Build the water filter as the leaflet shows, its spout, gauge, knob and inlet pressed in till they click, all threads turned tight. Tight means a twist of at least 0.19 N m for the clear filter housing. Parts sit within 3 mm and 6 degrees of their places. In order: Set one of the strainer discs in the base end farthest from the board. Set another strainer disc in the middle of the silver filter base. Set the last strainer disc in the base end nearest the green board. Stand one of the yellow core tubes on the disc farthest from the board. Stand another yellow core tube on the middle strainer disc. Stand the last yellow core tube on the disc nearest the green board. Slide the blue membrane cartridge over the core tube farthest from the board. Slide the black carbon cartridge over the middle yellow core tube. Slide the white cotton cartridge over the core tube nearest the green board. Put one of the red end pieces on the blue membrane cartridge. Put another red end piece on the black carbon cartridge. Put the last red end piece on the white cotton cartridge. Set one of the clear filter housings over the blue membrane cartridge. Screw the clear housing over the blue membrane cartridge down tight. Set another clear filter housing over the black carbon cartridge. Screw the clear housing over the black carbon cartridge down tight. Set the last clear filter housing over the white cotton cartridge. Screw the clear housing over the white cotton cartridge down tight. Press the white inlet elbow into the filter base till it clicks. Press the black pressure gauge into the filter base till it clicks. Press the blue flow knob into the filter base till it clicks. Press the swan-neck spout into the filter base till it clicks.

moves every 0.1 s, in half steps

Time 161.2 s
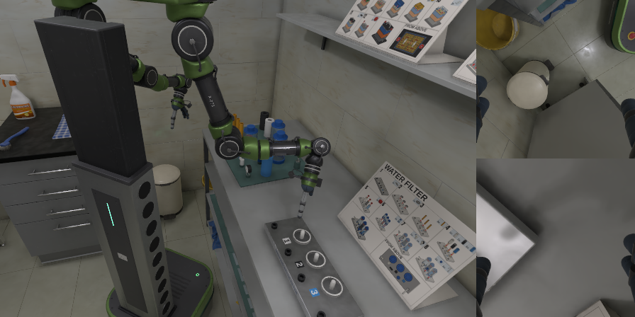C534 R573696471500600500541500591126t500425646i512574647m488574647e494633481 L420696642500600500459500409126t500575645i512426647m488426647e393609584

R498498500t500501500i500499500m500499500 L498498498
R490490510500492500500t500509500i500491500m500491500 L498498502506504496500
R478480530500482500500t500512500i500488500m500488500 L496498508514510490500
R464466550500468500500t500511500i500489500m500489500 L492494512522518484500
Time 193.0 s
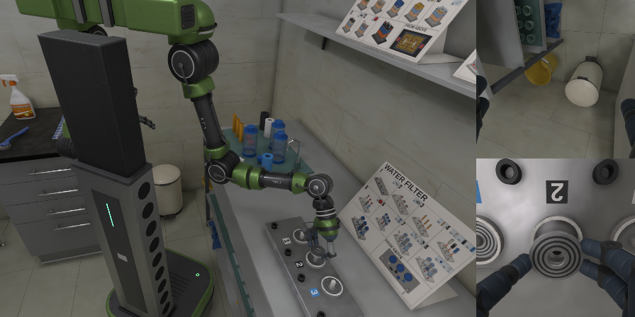C534 R574694412500600500463500593044t500469645i512531646m488530646e491650467 L381678577532590530408537486126t500575645i512426647m488426647e353644484

R500504500504500498500
R502512500
R502520500
R500526500502500500500
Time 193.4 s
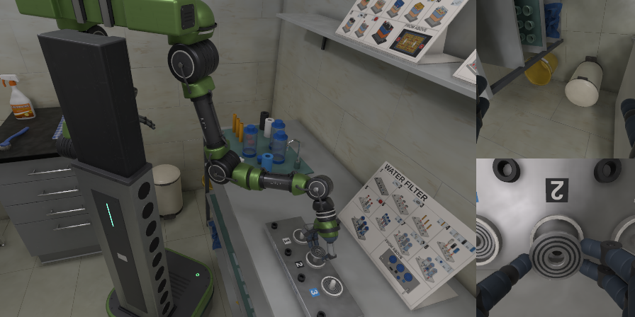C534 R574695412501600501463499593044t500469645i512531646m488530646e491650466 L381678577532590530408537486126t500575645i512426647m488426647e353644484

R498530500
R498528500
R498524500
R498518500
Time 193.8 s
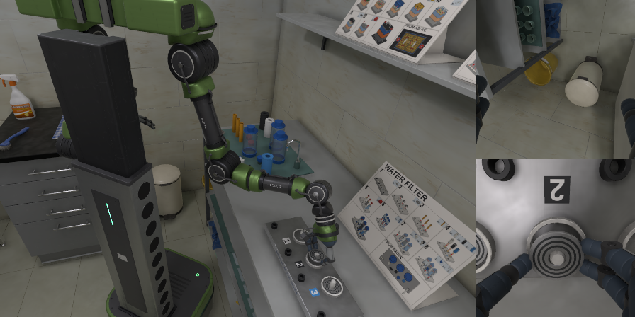C534 R574701412500600502463498593044t500469645i512532646m488530646e491650466 L381678577532590530408537486126t500575645i512426647m488426647e353644484

hold
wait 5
R496498502
hold
hold
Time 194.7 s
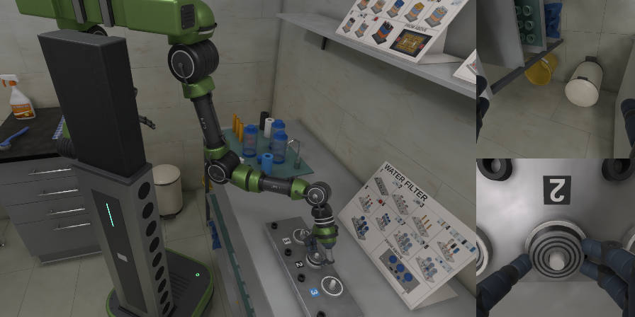C534 R574702412500600502463498593044t500469645i512532646m488530646e490650466 L381678577532590530408537486126t500575645i512426647m488426647e353644484

hold
Rt500507499i500492499m500494499
Rt500502500i500497500m500498500
Rt500499500i500501500m500501500
R498492500t500498500i500502500m500502500
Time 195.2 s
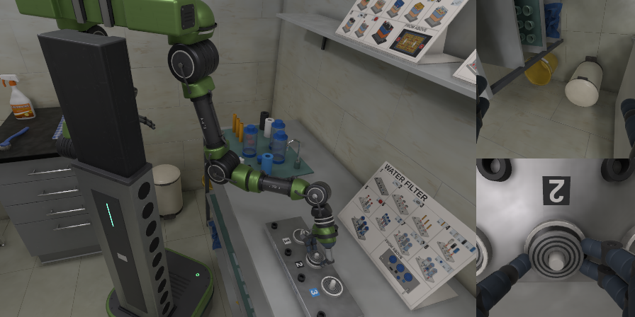C534 R574702412500600502463498593046t500468645i512532646m488530647e490650466 L381678577532590530408537486126t500575645i512426647m488426647e353644484

R496464504500498500500t500497500i500504500m500504500
R492434516500496500500t500496500i500504500m500505500
R478424554500484500500t500494500i500505500m500507500
R462432594500474500500t500495500
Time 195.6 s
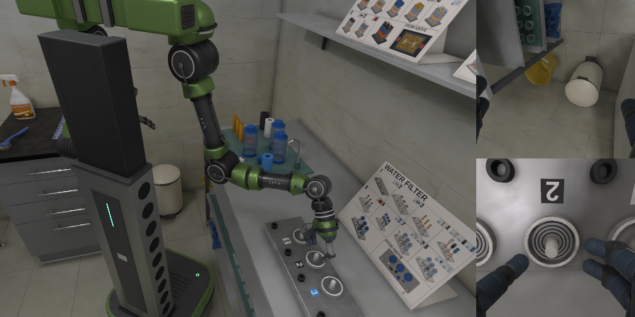C534 R573695414501600502461498592055t500464645i512536646m488535647e489650467 L381678577532590530408537486126t500575645i512426647m488426647e353644484

R446448628500466500500
R438458644500462500500t500498500
R436464652500458500500
R436468652502458500500
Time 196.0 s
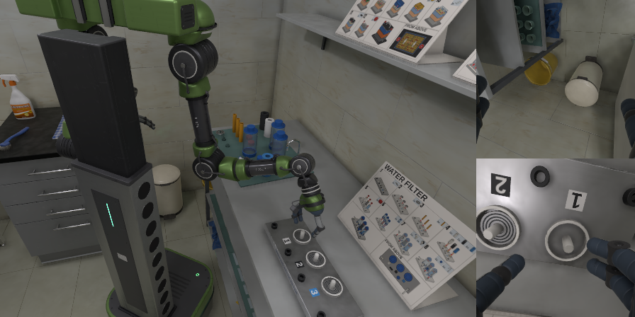C534 R564687435501600501444499583061t500460645i512539646m488538647e475653476 L381678577532590530408537486126t500575645i512426647m488426647e353644484

R436468652502458502500
R436470652502458502500
R436470652502458502500
R436470654502456500500
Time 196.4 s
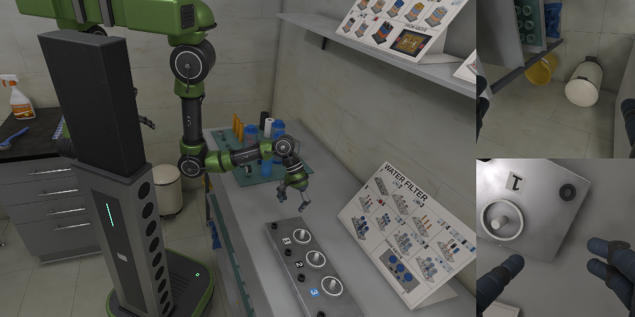C534 R556683456500600501429499570061t500460645i512539646m488538647e461653479 L381678577532590530408537486126t500575645i512426647m488426647e353644484

R436468654502456500500
R436468654502458500500
R436470652502458500500
R436470652502458502500
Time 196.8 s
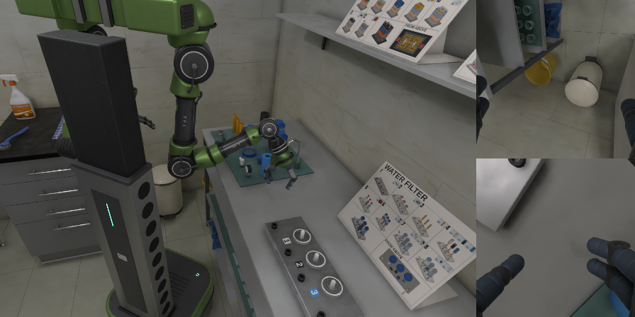C534 R545677483500600501413500549061t500460645i512539646m488538647e451652475 L381678577532590530408537486126t500575645i512426647m488426647e353644484

R436470652502458502500
R436470654502458502500
R436470654502458500500
R436470654502458500500
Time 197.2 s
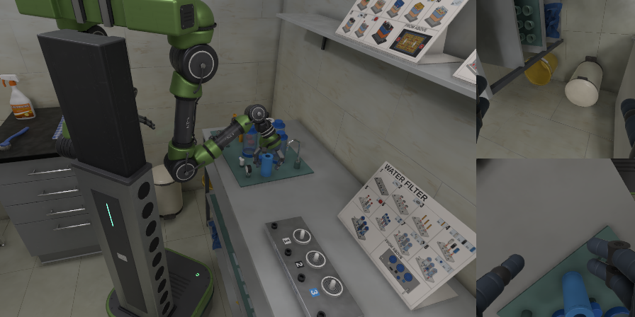C534 R535672507500600500404500528061t500460645i512539646m488538647e453652469 L381678577532590530408537486126t500575645i512426647m488426647e353644484

R436470656502458500500
R436468656502458502500
R436468656502458502500
R436468656502458502500
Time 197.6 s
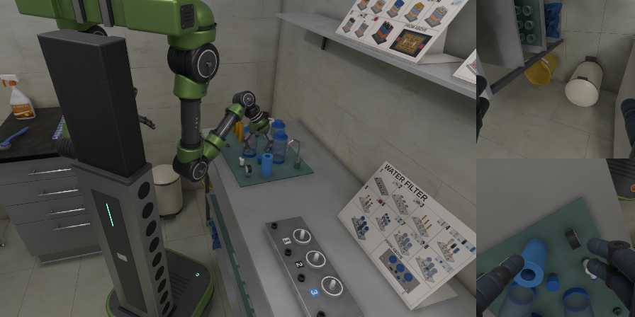C534 R525668531500600500400500506061t500460645i512539646m488538647e462653472 L381678577532590530408537486126t500575645i512426647m488426647e353644484

R436470656502456502500
R436468656502456502500
R436470654502458502500
R436472656502458500500
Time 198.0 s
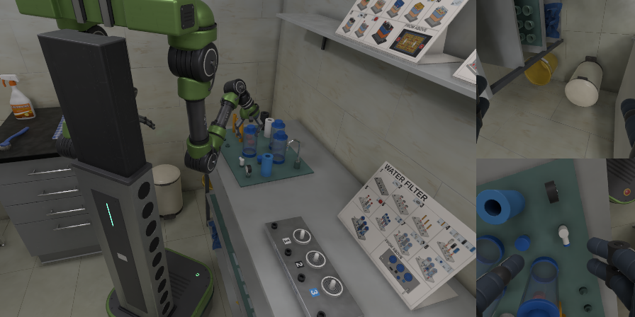C534 R516663555499600500402499483061t500460645i512539646m488538647e470653485 L381678577532590530408537486126t500575645i512426647m488426647e353644484

R434480656502458500500
R434486656502456500500
R434494656502456500500
R434502656502456500500
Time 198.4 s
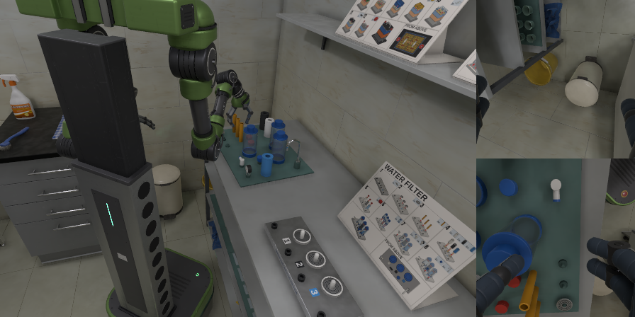C534 R506661579500600500408500460061t500460645i512539646m488538647e472651501 L381678578532590530408537486126t500575645i512426647m488426647e353644484

R436518652502458500500
R438538648502460502500
R442560642502462502500
R444574636502462500500
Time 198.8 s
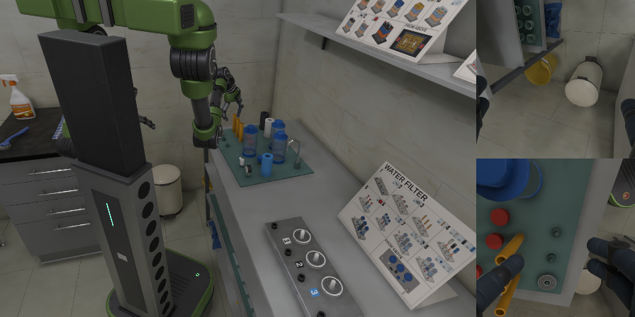C534 R496665603500600499419499441061t500460645i512539646m488538647e472646515 L381678578532590530408537486126t500575645i512426647m488426647e353644484

R444582634502464500500
R444586632502464500500
R446588632504464500500
R446590628504464500500
